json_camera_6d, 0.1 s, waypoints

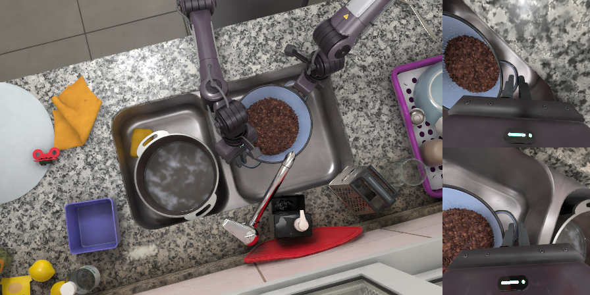R 54 38 1356, 14 54 83, -74 61 -27, 8. L 227 -176 1379, -14 17 98, 60 -77 22, 10. Camera 1449, 1 -10 -99
{"right": {"position": [0.054, 0.038, 1.356], "rotation": [0.653, 0.577, -0.491, -0.744, 0.609, -0.274], "gripper": 0.008}, "left": {"position": [0.227, -0.176, 1.379], "rotation": [-0.784, -0.621, -0.008, 0.605, -0.766, 0.218], "gripper": 0.010}}

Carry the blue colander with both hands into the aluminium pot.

{"right": {"position": [0.054, 0.038, 1.350], "rotation": [0.652, 0.579, -0.489, -0.745, 0.609, -0.272], "gripper": 0.000}, "left": {"position": [0.227, -0.174, 1.373], "rotation": [-0.785, -0.619, -0.008, 0.602, -0.767, 0.220], "gripper": 0.000}}
